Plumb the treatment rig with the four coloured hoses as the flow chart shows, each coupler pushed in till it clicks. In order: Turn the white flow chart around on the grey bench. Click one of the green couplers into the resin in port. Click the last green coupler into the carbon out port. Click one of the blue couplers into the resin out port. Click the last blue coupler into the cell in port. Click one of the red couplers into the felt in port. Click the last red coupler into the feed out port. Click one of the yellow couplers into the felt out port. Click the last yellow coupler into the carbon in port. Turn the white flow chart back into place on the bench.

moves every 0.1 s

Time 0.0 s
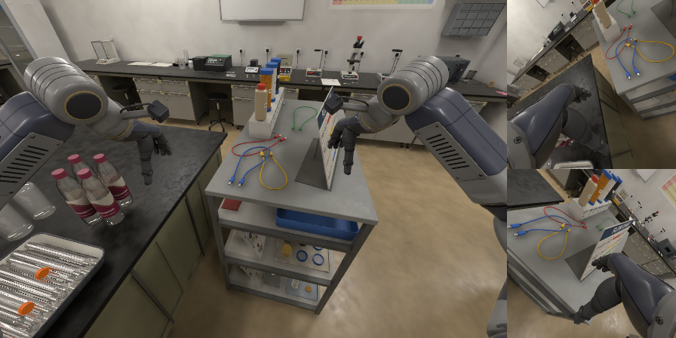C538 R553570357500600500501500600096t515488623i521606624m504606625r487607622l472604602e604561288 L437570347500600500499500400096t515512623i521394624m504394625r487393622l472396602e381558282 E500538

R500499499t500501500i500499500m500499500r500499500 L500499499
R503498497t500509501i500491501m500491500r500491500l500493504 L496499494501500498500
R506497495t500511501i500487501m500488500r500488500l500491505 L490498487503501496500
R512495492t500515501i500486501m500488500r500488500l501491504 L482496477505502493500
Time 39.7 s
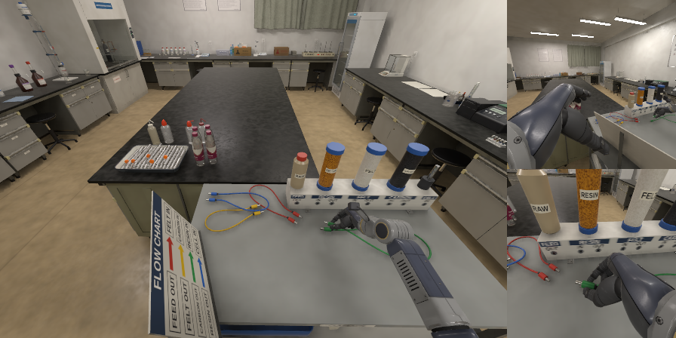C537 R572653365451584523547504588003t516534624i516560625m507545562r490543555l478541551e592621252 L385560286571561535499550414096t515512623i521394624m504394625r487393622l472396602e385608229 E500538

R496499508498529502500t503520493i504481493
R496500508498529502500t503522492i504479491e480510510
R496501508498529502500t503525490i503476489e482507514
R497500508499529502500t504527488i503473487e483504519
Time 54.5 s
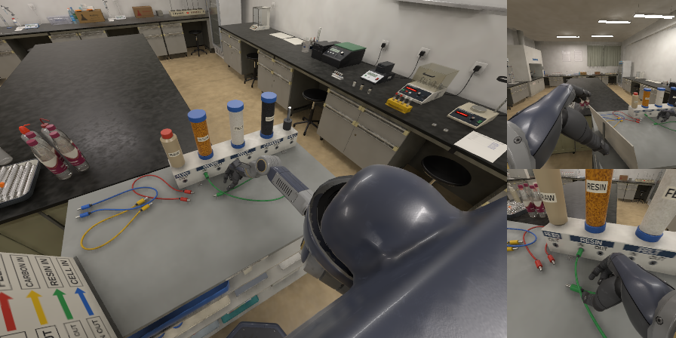C546 R469656381450584478460500592015t515526624i515568625m506543574r490541566l479539560e553620307 L375557198528561574558550436096t515512623i521394624m504394625r487393622l472396602e414605156 E458546

hold
hold
hold
R503502500
R504505501
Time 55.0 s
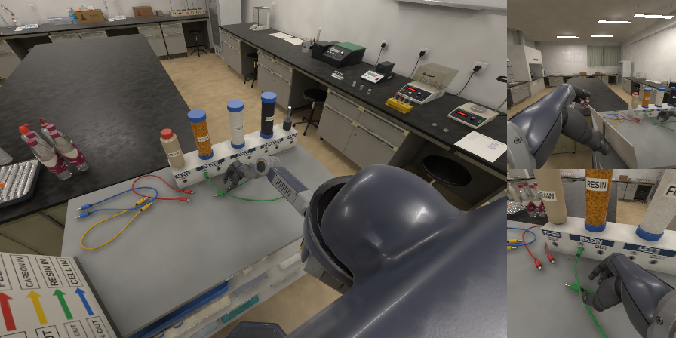C546 R469657381450584478460500592015t515526624i515568625m506543574r490541566l479539560e553620307 L375557198528561574558550436096t515512623i521394624m504394625r487393622l472396602e414605156 E458546

R506509502
R507512503
R506513502
R503513500e500500500
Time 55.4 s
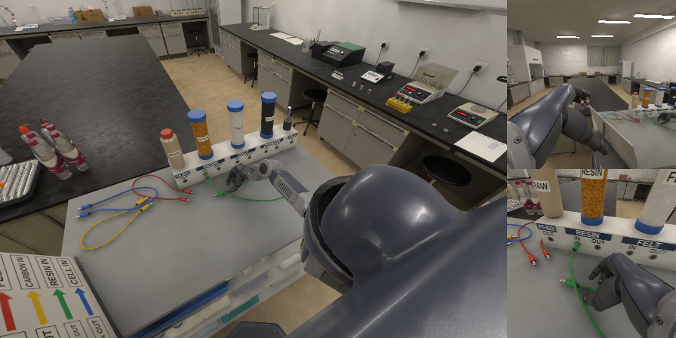C546 R471662382450584478460500592015t515526624i515568625m506543574r490541566l479539560e552621306 L375557198528561574558550436096t515512623i521394624m504394625r487393622l472396602e414605156 E458546

R499511499
R497508498
R494505496
R491502495
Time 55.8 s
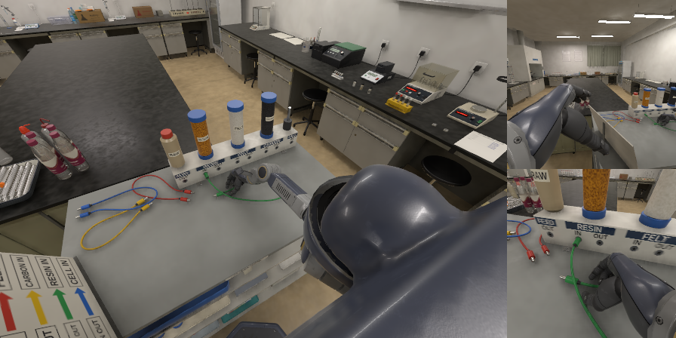C546 R469666382450584478460500592015t515526624i515568625m506543574r490541566l479539560e552621306 L375557198528561574558550436096t515512623i521394624m504394625r487393622l472396602e414605156 E458546

R490500495
R490499495
R491500495
R492500495
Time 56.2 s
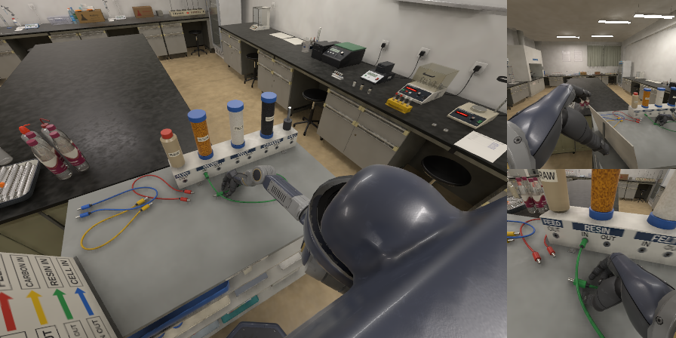C546 R465667380450584478460500592015t515526624i515568625m506543574r490541566l479539560e550622306 L375557198528561574558550436096t515512623i521394624m504394625r487393622l472396602e414605156 E458546

R493500496
R494500497
R496500497
R497501498
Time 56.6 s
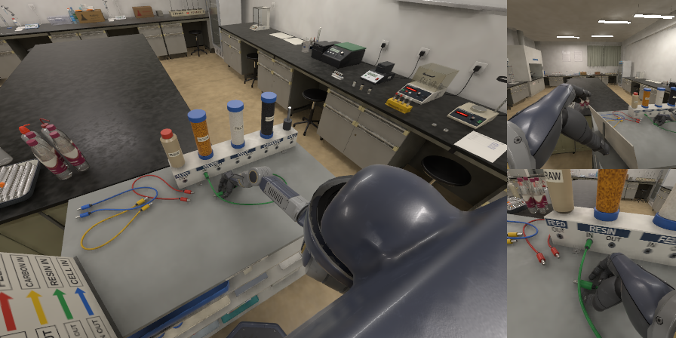C546 R462667378450584478460500592015t515526624i515568625m506543574r490541566l479539560e549622306 L375557198528561574558550436096t515512623i521394624m504394625r487393622l472396602e414605156 E458546

hold
Rt500500501
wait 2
Rt499504500i500496500
Rt499506500i500495500
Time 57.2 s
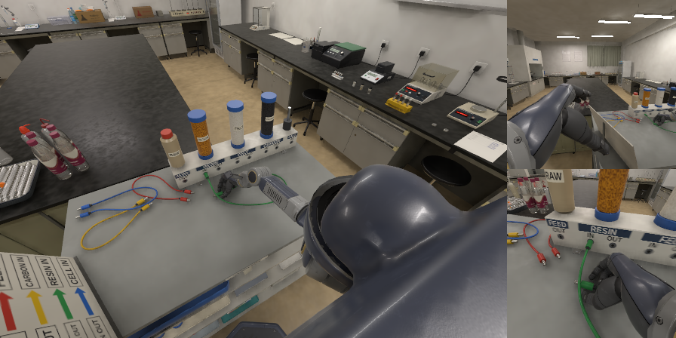C546 R461667378450584478460500592014t516526625i515568625m506543574r490541566l479539560e548622306 L375557198528561574558550436096t515512623i521394624m504394625r487393622l472396602e414605156 E458546

Ri500495500
Rt499506500i500495500
Rt499506499i501495500
Rt499506499i501494500
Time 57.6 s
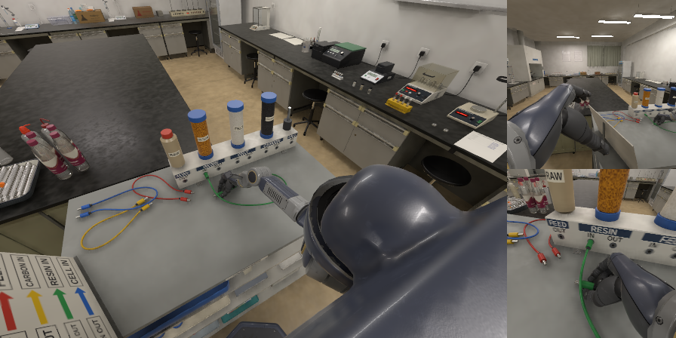C546 R461667378450584478460500592006t516532625i515562626m506543574r490541566l479539560e549622306 L375557198528561574558550436096t515512623i521394624m504394625r487393622l472396602e414605156 E458546

Rt499506500
Rt500511497i502489497m500500499r500500499l500500499
Rt501523492i503478491m500500497r500500497l501500497
Rt502532486i505469485
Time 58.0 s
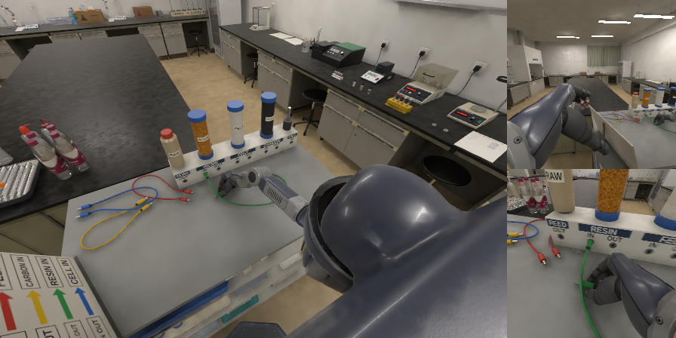C546 R461667378450584478460500592002t516534625i515559626m506544573r490540565l479539559e548622306 L375557198528561574558550436096t515512623i521394624m504394625r487393622l472396602e414605156 E458546

Ri506470486m500500497r500500497l501501497
Rm500500497r500500497l501501497
Rm500500497
Rm500500497r500500497l500500498
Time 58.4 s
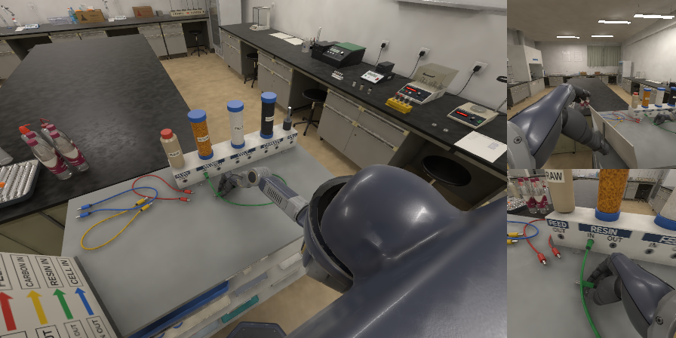C546 R461667378450584478460500592002t516535625i516559626m506544569r490540561l480540555e549622306 L375557198528561574558550436096t515512623i521394624m504394625r487393622l472396602e414605156 E458546

Rm500500497r500500497l500500498
hold
R504500501m500500497r500501497l500501498
R507500502
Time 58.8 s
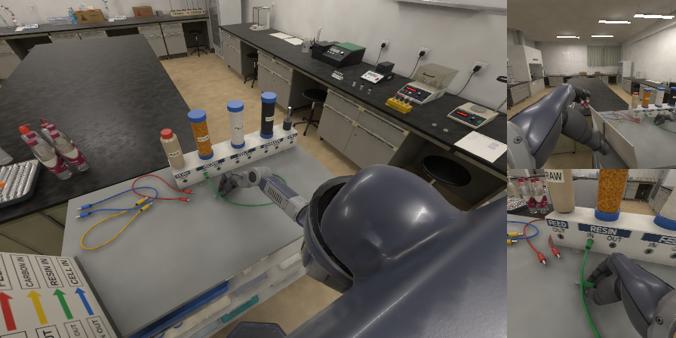C546 R462667379450584478460500592002t516535625i516559626m506544566r491541558l479540552e549622306 L375557198528561574558550436096t515512623i521394624m504394625r487393622l472396602e414605156 E458546

R511500504m500500497
R515500505t502528489i505473488r499501499l500501499
R518499507t502530487i505471486m500501498e508496501
R519498508t502527489i505473488r499501499
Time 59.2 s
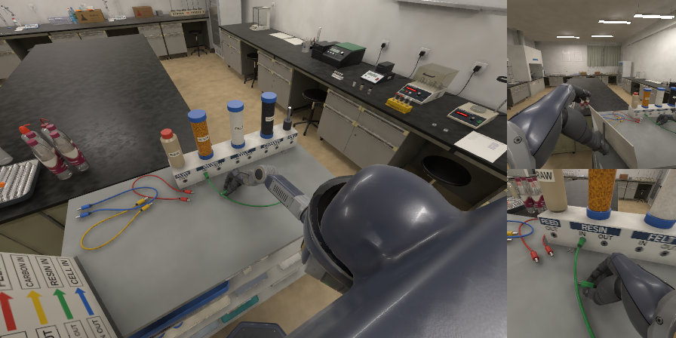C546 R468667381450584478460500592002t516535625i516559626m506545563r490542556l478541551e551621306 L375557198528561574558550436096t515512623i521394624m504394625r487393622l472396602e414605156 E458546

R521497509t501519493i503481493m500501499r500501499l500501499
R520495508t501515495i502485495
R517489507
R513483505r500501500
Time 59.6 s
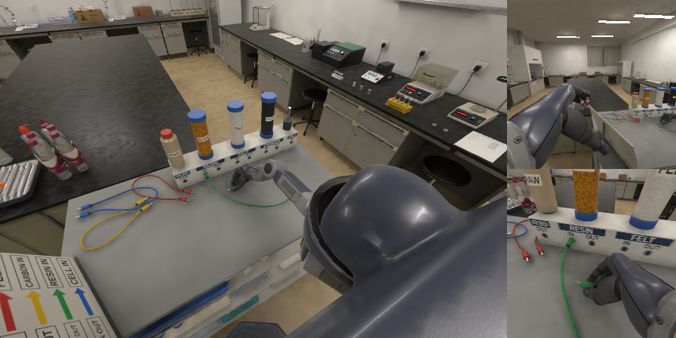C546 R476663384450584478460500592003t516535625i516560626m506545563r490543556l478542550e554620306 L375557198528561574558550436096t515512623i521394624m504394625r487393622l472396602e414605156 E458546

R509477503
R505474501500501500500
R506474503500503500500e508494504
R510477506499506500500e509494503
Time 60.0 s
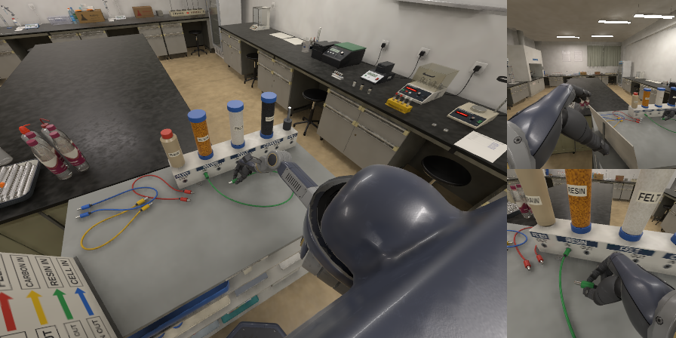C546 R479652386449584480464500593003t516535625i516560626m506545563r490543556l478542550e557618307 L375557198528561574558550436096t515512623i521394624m504394625r487393622l472396602e414605156 E458546

R518484510498512500500e506498497
R527490516498519500500e504502492
R534495520498524500500e502504490
R537499522498526499500e499505491
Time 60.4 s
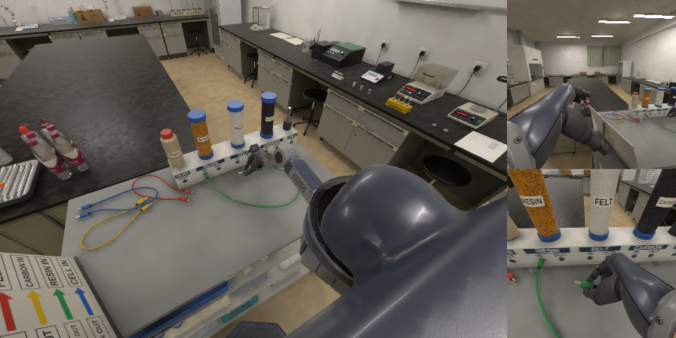C546 R491649394445584494494503600003t515535625i516560626m506545563r490543556l478542550e559618304 L375557198528561574558550436096t515512623i521394624m504394625r487393622l472396602e414605156 E458546

R538501523498527499500t501516494i502482493e497505493
R539501524497528500500t501519493i503480492e495504497
R538501524497528501500t502522492i504477491e494503500
R538501523498528500500t503526490i505476490e494501504
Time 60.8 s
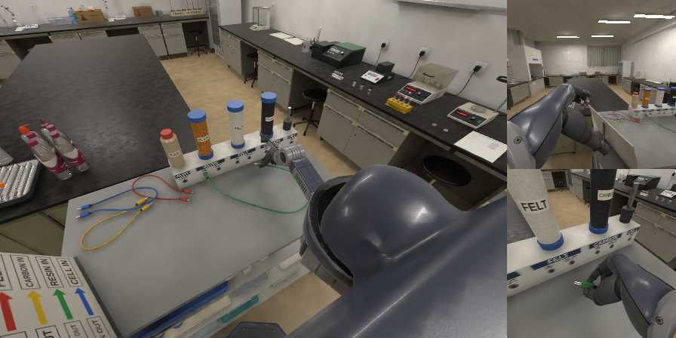C546 R508649406447583513535508593003t515534625i516559626m506545563r490543556l478542550e557620303 L375558198528561574558550436096t515512623i521394624m504394625r487393622l472396602e414605156 E458546

R538501523498529500500t503528488i505473488e494499508
R538501524498529501500t504531486i506471486e494497512
R537501524498528501500e494495516
R536501524498528501500e495492519
